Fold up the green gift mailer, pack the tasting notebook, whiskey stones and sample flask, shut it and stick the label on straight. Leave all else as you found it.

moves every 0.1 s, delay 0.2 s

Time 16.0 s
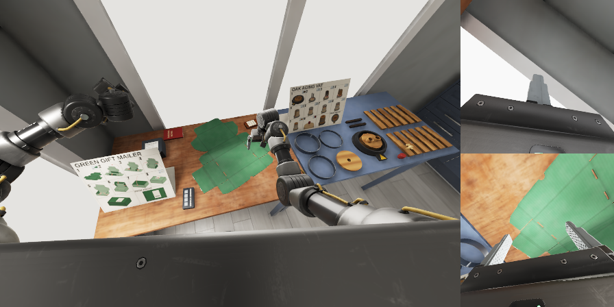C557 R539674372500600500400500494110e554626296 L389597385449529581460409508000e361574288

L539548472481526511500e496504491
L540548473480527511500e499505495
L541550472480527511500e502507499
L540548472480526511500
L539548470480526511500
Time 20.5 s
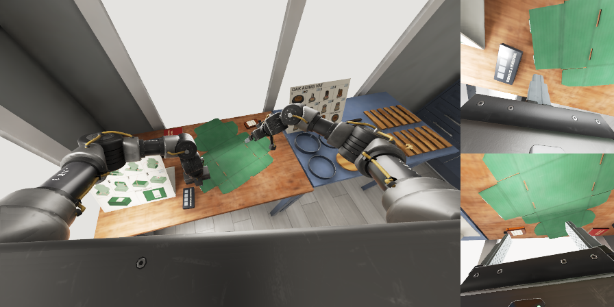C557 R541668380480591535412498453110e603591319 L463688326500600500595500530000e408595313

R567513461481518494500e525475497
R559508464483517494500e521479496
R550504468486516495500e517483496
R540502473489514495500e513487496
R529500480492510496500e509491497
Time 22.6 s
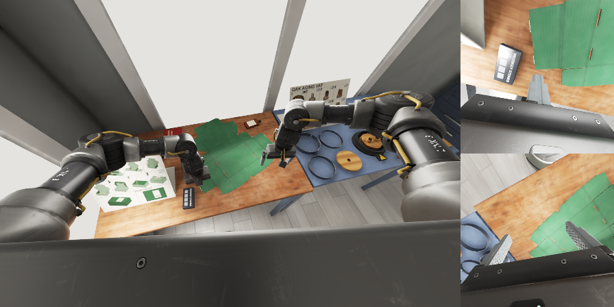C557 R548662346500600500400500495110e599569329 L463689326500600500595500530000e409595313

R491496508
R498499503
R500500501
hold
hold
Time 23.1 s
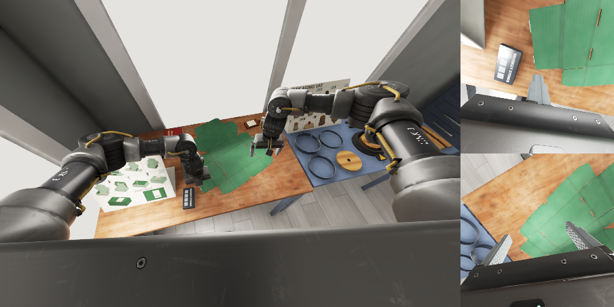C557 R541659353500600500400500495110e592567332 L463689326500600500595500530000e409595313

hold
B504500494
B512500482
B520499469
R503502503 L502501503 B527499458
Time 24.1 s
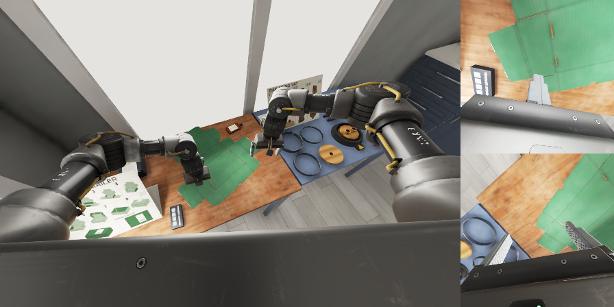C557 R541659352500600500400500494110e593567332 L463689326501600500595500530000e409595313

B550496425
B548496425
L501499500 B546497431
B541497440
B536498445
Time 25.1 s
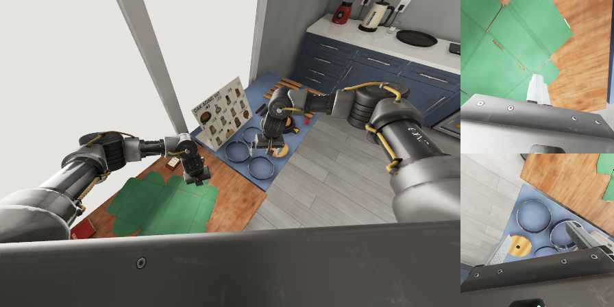C557 R541659352500600500400500494110e593567331 L463689325500600500595500530000e409595314

B499499509
B500499519
R500500500 B500499529
L499501501 B500499539
R499501502 B500499547
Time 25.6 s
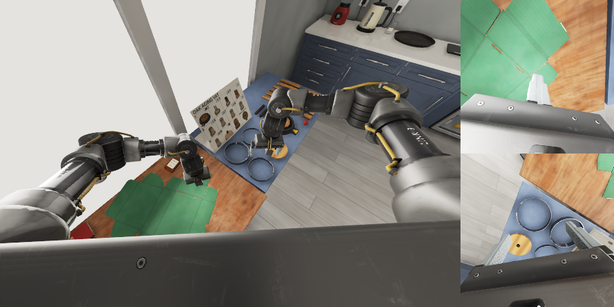C557 R540659353500600500400500494110e591568334 L463688326500600500595500530000e407595313

B500499555
B500499562
R498499498 B500499566
L499500499 B500499571
R500500500 B501499576
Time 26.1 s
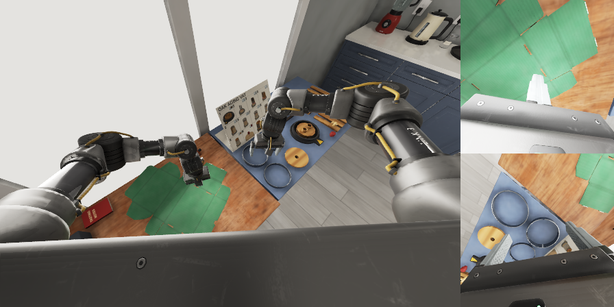C557 R540659353500600500400500494110e589568334 L463688326500600500595500530000e406595311

B501499579
B500499580
B500499580
R499499499 B501499577
B501499575
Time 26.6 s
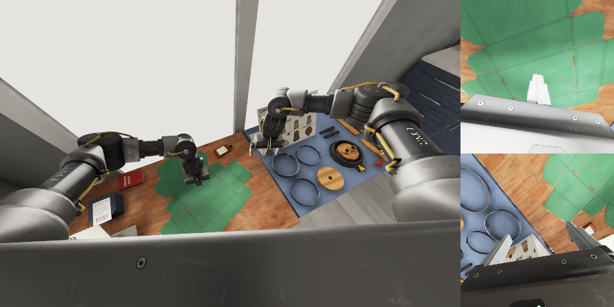C557 R540659352500600500400500494110e588568334 L463689325500600500595500530000e405595309

B501499572
B501499569
L500500500 B501499562
B501499556
B501499548
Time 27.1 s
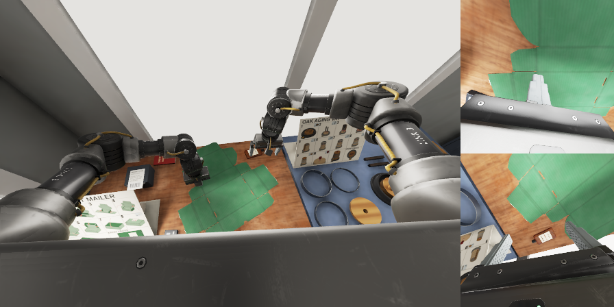C557 R540659353500600500400500494110e592568332 L463689325500600500595500530000e408595313

R501500499 B501499539
R502500499 L502500500 B501499531
B500499522
R502500500 B500499511
L501499500
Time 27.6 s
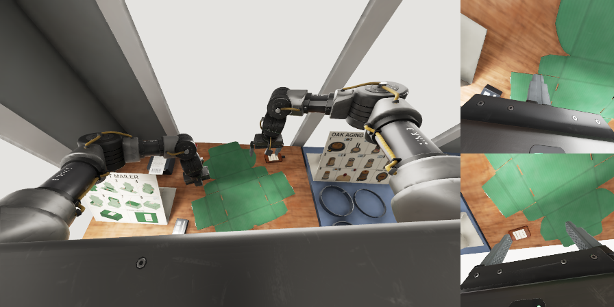C557 R540659352500600500400500494110e591568332 L463689325501600500595500530000e408596312

hold
hold
hold
hold
hold
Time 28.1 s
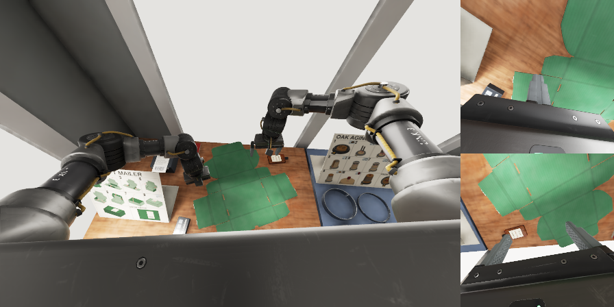C557 R540659352500600500400500494110e592568331 L463688325500600500595500530000e408595313

hold
hold
R504505501500485500460 L500502500 B500500500
R508510502500470500460 L500504500
R509512502500465500460 L500505499
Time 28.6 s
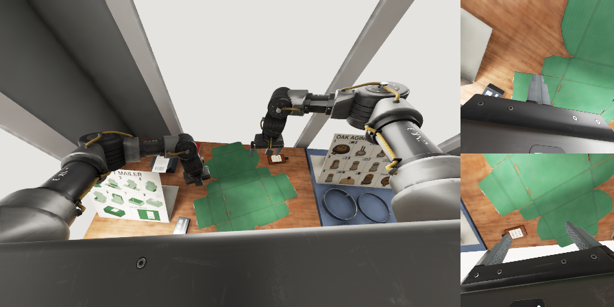C557 R541659353500600500400500491110e592568332 L463689326500600500595500530000e408596313

R509513502500464500460 L499505499
R509513501500464500460e501499500 L499505499
R509512501500464500460e502496500 L499505499
R509512502500464500460 L500505499
R509512502500464500460 L500505500
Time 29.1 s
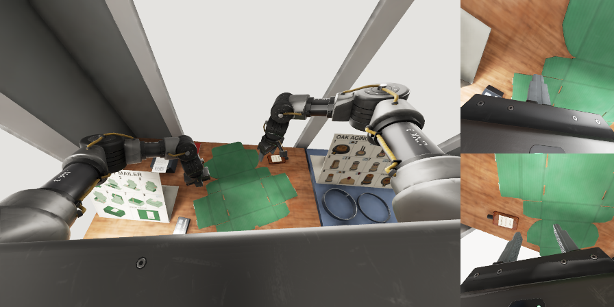C557 R545666354500600500427500431050e594568331 L463691325500600500595500530000e409597312

R508512502500464500471 L500505500
R509512502500464500500 L499505500
R509512502500465500500e500498500 L499505499
R509512502500465500500e498497501 L499505499500499500500
R508512502500465500500e497498501 L500505500
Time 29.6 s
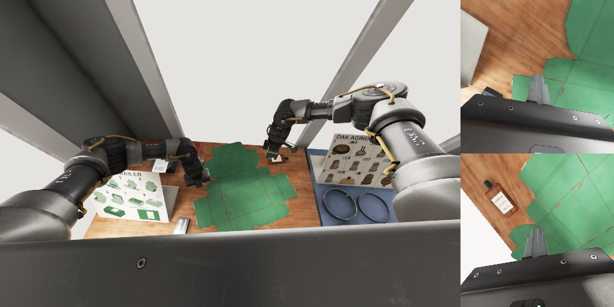C557 R550673355500600500487500401000e593568331 L462694325500600500595500530000e409599311

R508512502500464500500 L500505500
R508512501500464500500e502506498 L500505499
R509512502501464500500e507511495 L499505499
R509512502500464500500e504510496 L499505499
R509513502500464500500e502509497 L500505500
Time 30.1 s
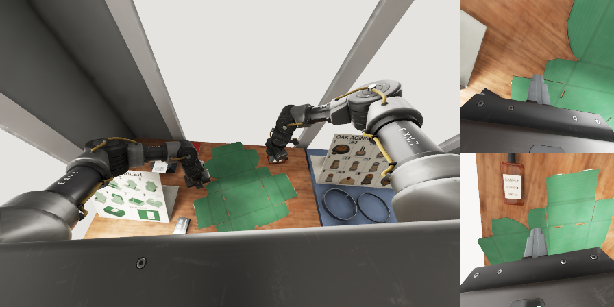C557 R555679356500600500546500411000e593568331 L462697325500600500595500531000e410600311

R509513501500465500500e502509497 L500505500
R509512502500465500500e502508497 L499505500
R508512502500464500500e501508497 L499505499
R509512502500464500500e501508497 L500505499
R509513502500464500500e501511496 L500505500
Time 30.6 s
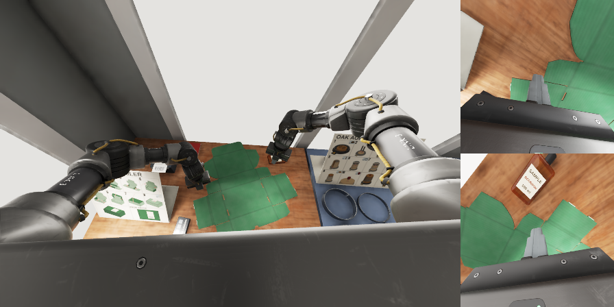C557 R560687357500600500594500466000e594575329 L462700325500600500595500531000e410601310

R508516501500465500500e502513494 L499505499
R507526501501473501500 L499505499
R505535501500481500500 L499505500
R502527501500489500500 L500503500
R500514500
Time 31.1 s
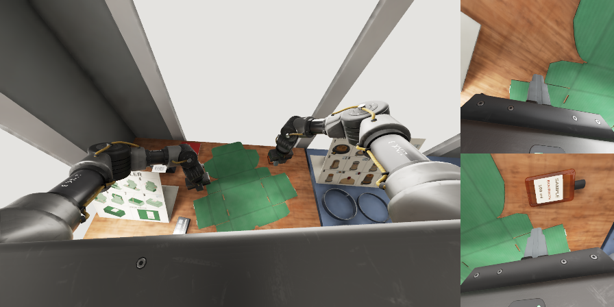C557 R564698358500600500597500524000e591584327 L462703325500600500595500531000e411603309

R500504500501499500500
hold
hold
hold
R499514501 L501514501
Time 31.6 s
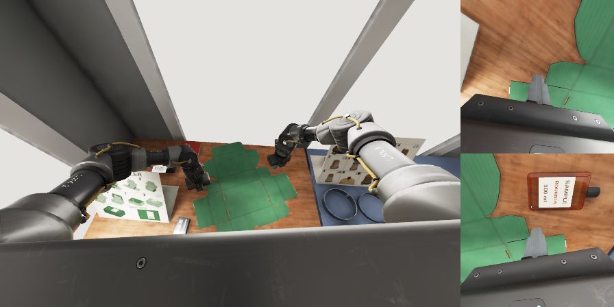C557 R564704358500600500595500531000e589587326 L462703325500600500595500531000e411603309

R497526500 L503527502
R492522497 L509522503
R488508497 L513508504
R491502497 L510501502
R498500497500501500500 L504500502
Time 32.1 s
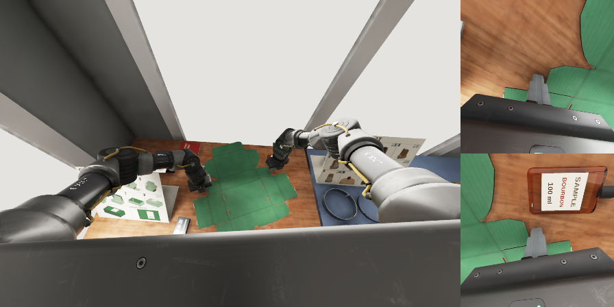C557 R563711358500600500595500531000e584593324 L464711325500600499595500531000e416607307

R508500487500508500500 L506500514501507500500
R516499478500514501500 L509499526501514500500
R511495484500510501500 L509494521500511500500
R503490494 L507489508
R495484499 L505484501
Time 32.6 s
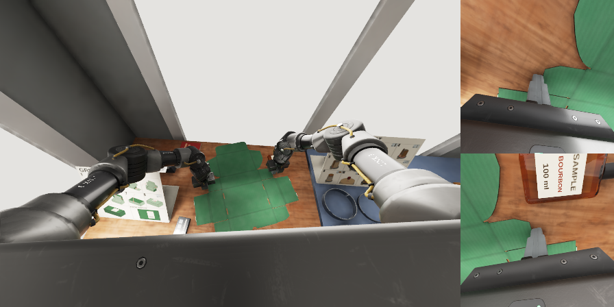C557 R566711351501600501598499519000e592592323 L468711333499600500598501519000e424605311

R490480498 L505481501
R486477497 L510477502
R487478498499500502500 L513477502500500498500
R503494501499500505500 L500493500501500495500
R520512504498500509500 L481512496501500492500
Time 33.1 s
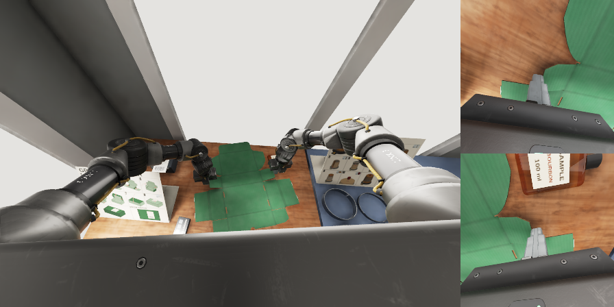C557 R565703351501600501598498518000e596587325 L470703334499600500598501517000e424601313

R519518503498500511500 L480518496501500490500
R509515502499500511500 L489517498502500488500
R504514500498500511500 L494515499503500488500
R502513500498500512500 L497513500502500488500
R492507499498500514500 L509507501502500486500
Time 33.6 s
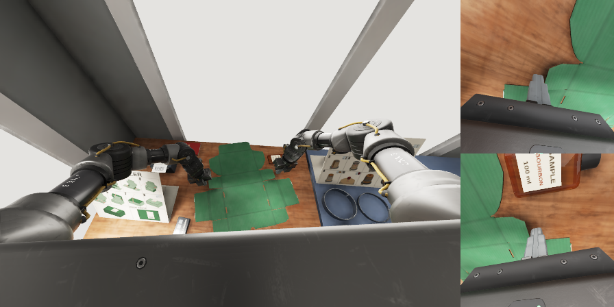C557 R569707352484599497597516517000e602591320 L465707333516599502597484517000e407604307

R481499496498500514500 L520498504503500486500
R479486496499501510500 L521485503502500490500
R481474496499501505500 L519474503501500495500
R472471496 L527471504501500497500e505489511
R467478495 L533477505
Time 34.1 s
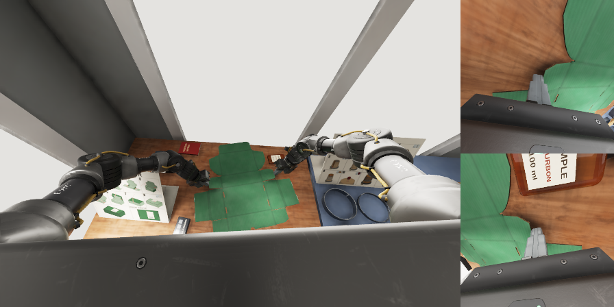C557 R564706351465593494592536516000e606591317 L470706334535593506592464516000e401605303

R468485496 L532484506
R468491496e489496508 L532492506
R468500494500500502500e485502507 L532500505500500498500
R468507494499500504500e484511502 L531507505501500496500
R473514495499500506500e484517498 L527513504501500494500
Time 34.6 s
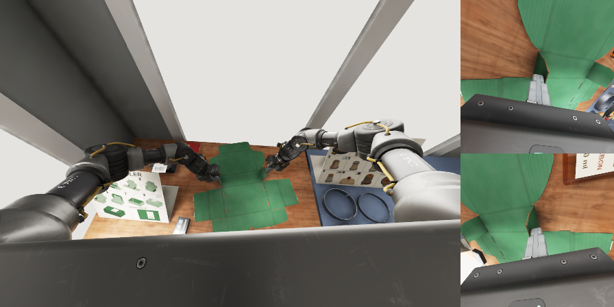C557 R547697348463593494591538516000e602588321 L487697337537593507591462516000e413604309

R477518495499500507500e485519496 L523517503501500493500
R484518497499500507500e488519494 L516518503501500493500
R489516498499500506500 L511517501501500494500
R494512499 L506512501
R496509499500500501500 L503508500501500499500
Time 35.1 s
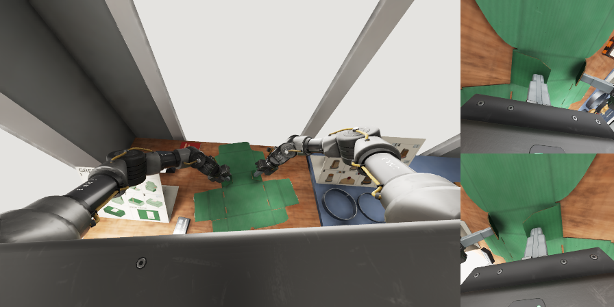C557 R535704345454588492587547515000e596596319 L499704339546588508587453515000e421609307

L501504500
R501498499501500499500 L500499499500500501500
R504482492501500493500 L499482491498500507500
R509466484502500487500 L497466482497500513500
R517464478503500484500 L491464473498500516500
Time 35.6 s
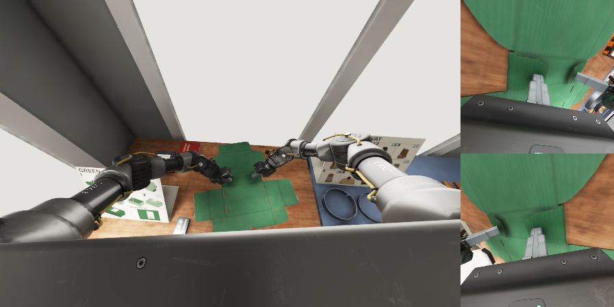C557 R534707344453588492586548515000e596596319 L501707338547588508586452515000e423610306

R526472473503500484500 L484472466498500517500
R536483472502500485500 L475482462497500516500
R543494475501500487500 L468493463497500513500e493494503
R546504484501499490500 L461504470498500510500
R549511492501499492500 L455511476498500509500
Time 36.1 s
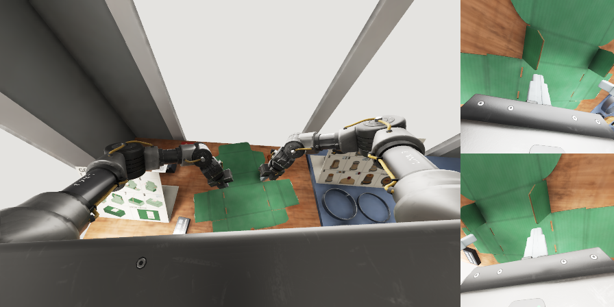C557 R545693333476597497596524517000e606585321 L494693324524597505596476517000e420604311

R549515496501500493500e518499489 L453515479498500507500
R547516498501500494500e516499489 L455516482499500506500
R548516498501500495500e516501488 L454516482499500505500
R549516498501500495500 L455516482499501505500
R548516498501500495500 L455516483499500506500
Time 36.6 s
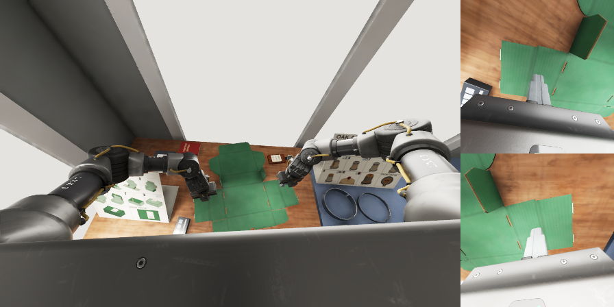C557 R574699328492600499598508518000e619583313 L469699310508600502598492518000e405605305

R545514499501500495500 L458515483499500505500
R528509499 L474509490499500503500
R508503499500500499500 L491503497
L499500500
hold
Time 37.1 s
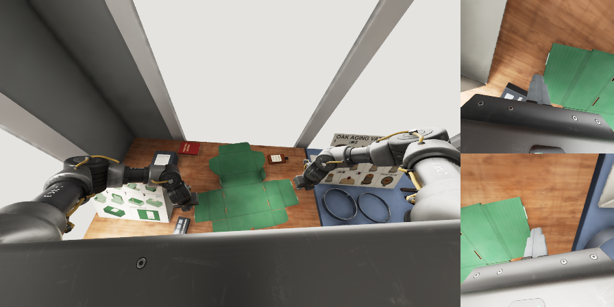C557 R594706328499600500598501518000e624585309 L450706302500600500598500518000e395606299

hold
hold
R500509498 L501510498
R499518497 L502519497
R495515497 L506514498
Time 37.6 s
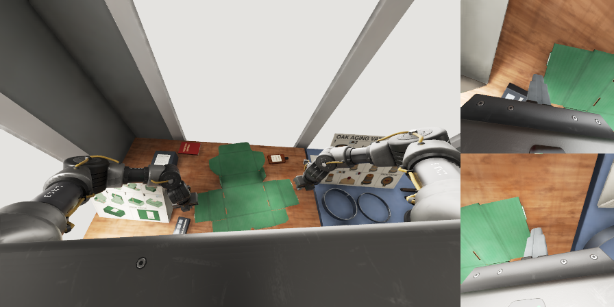C557 R594706328500600500598500518000e623586309 L449706302500600500598500518000e395607299

R490506498 L511505502
R492501499 L508502502
L504500500
R499495500 L501496499
R498490500 L501490500
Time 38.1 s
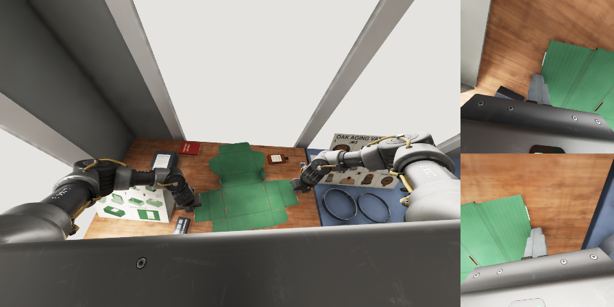C557 R591711327500600500598500518000e620589309 L452711302500600500598500518000e399609298

R498485499 L501485501
R496481499 L504482500
R493480499 L508480501
R490481498 L510481502
R488483498 L512483503
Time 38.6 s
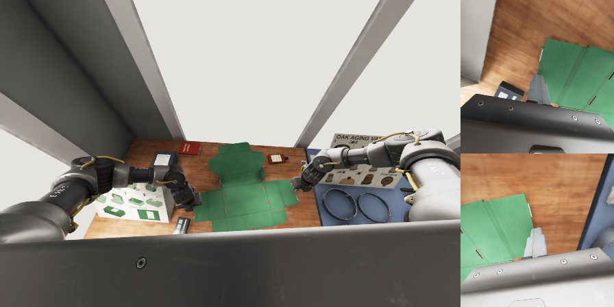C557 R590705326500600500598500518000e623585309 L454705302500600500598500518000e398607300

R488486498 L512486502
R490490498 L510490501
R496495499 L504495500
R512501502 L488501498e490496498
R526505501 L475506493e477496491
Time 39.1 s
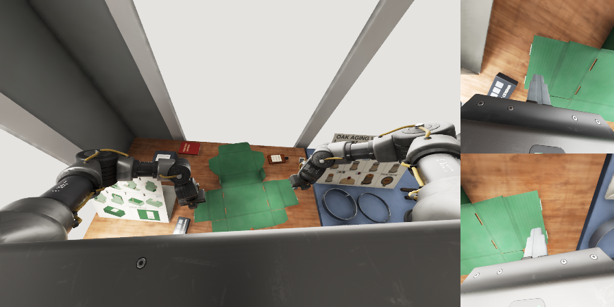C557 R584697325500600500598500518000e624581311 L459697303500600500598500518000e402604304

R526505484 L480505477
R517502465 L494502461
R507502457 L507502457
R498505456e513509480 L517504459
R487508460e506517483 L527507466
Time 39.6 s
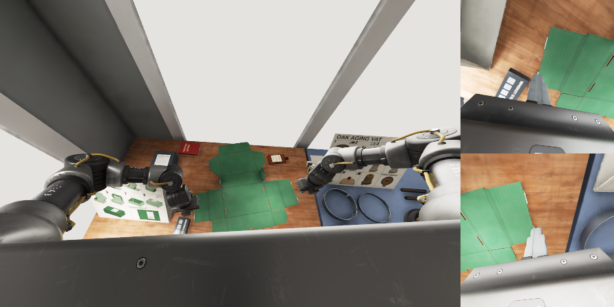C557 R595698316500600500598500518000e633581302 L453698291500600500598500518000e397607298

R477511465 L533511475
R469516474 L537517486
R467519484 L536519495
R478513492 L523513498
hold
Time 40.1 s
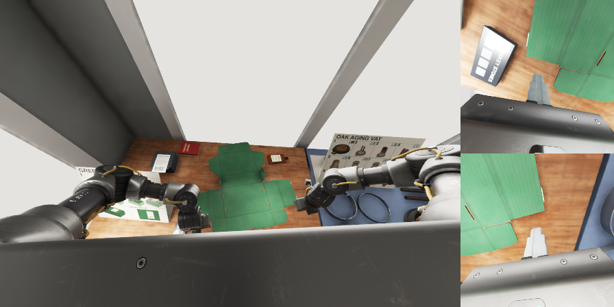C557 R583705298500600500598500518000e628592299 L470705277500600500598500518000e415619296

R499500499
L500499500
R499501500 L500501501
R497508501 L499508502
R494514500 L498514503
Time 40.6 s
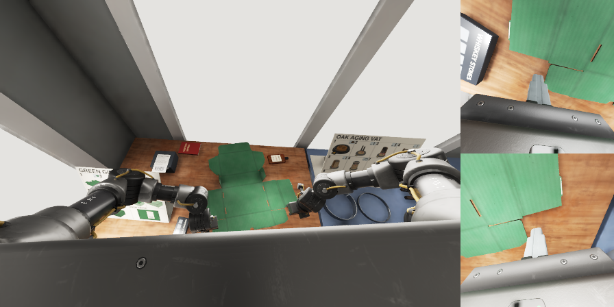C557 R580707296500600500598500518000e627594300 L474707277500600500598500518000e417619296

R489511499 L505511503
R486505498 L512505503
R490501499 L510502501
L504500500
R497495500 L503495500
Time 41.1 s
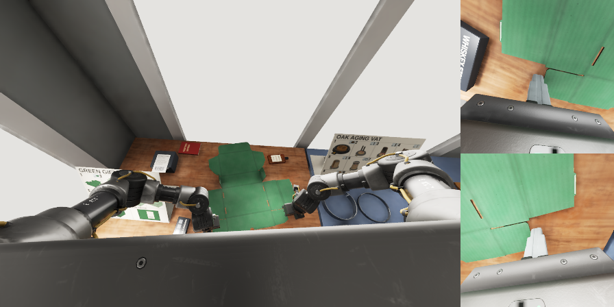C557 R576711296500600500598500518000e623598300 L476711279500600500598500518000e419621295

R497489500 L503489500
R495484500 L505484501
R493481499 L507481501e508492510
R488477498 L512477502e515487516
R487478498 L513478502e514489514
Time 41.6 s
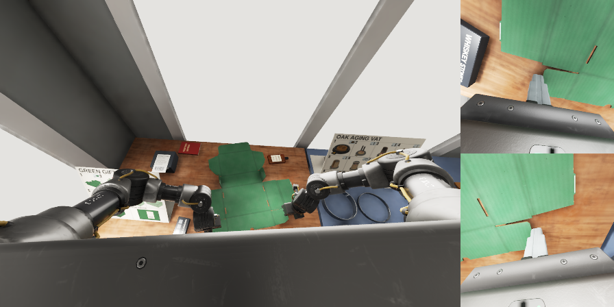C557 R575708296501600500598499518000e623596301 L477707279499600500598501518000e420620296

R502495501499501505500 L498494499501501495500e485497501
R519513503498501508500 L481512496502501491500
R519517502498500510500 L480518496502500490500
R509514501499500512500 L489515497502500489500
R505514501499500512500 L494514499502500488500
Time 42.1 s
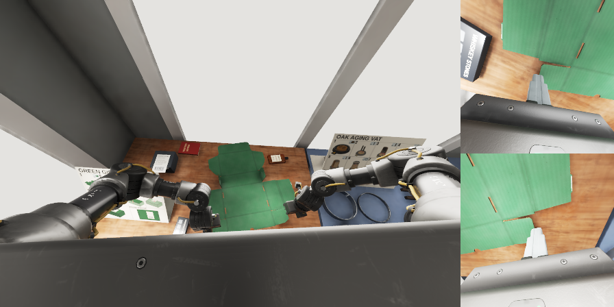C557 R576704296493600498598507517000e630592297 L475704278507600501598493517000e410617295

R502513501499500512500 L498513500502500487500
R492507500498500513500 L508507503502500486500
R481498497498500514500e501501497 L519498504503500485500
R479485497499500510500 L520485504502500489500
R481474497499500505500 L518474503501500494500
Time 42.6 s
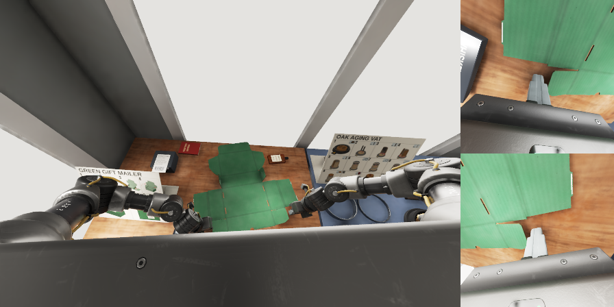C557 R577710296473596495595528516000e634593292 L475710278527596504595473516000e396617288

R472472496 L527471504
R467478495 L533477505
R468484496500500501500 L533484506
R469492495 L532491506e532502515
R468500493500500502500 L532499505501500498500e529505509
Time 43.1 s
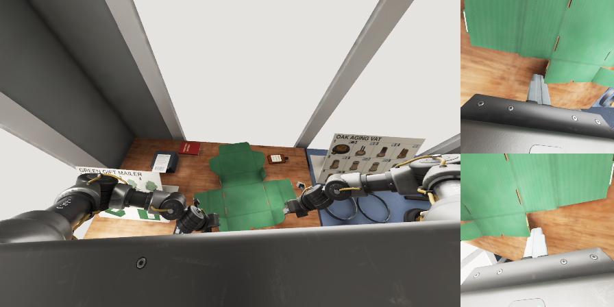C557 R563698294463593494592537516000e634591294 L489698281537593506591463516000e403617292

R468507494499500504500 L531507504501500496500
R473513496499500505500 L526514503500500495500
R477517497499500507500 L523517503501500493500
R484518497499500507500 L516518503501500493500
R489517498499500506500 L511517502501500493500
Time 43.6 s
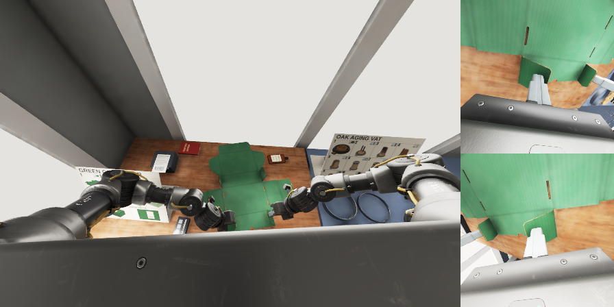C557 R546701291458590492589543515000e625600297 L505701284542590507589457515000e414621293

R494512498500500504500 L506513501
R497508499 L502508500
R499504499 L501504500
R499498500500501498500 L500498501500498500500
R500477500500505487500e496487517 L500479506495492503500
